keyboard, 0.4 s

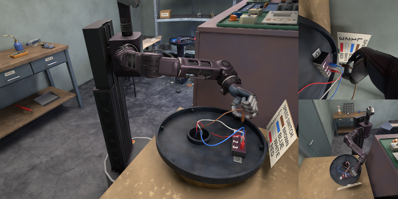R 275 410 540, -35 53 -77, 88 -9 -47, 1, tips 15 28 90, 16 46 92, 5 37 54, -8 35 48, -18 35 44. Base. Camera 575, -4 51 86, 100 7 0

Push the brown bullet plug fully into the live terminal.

> d5 f23 s4 k2 q2 j2 x1 thumb -1 -1 1
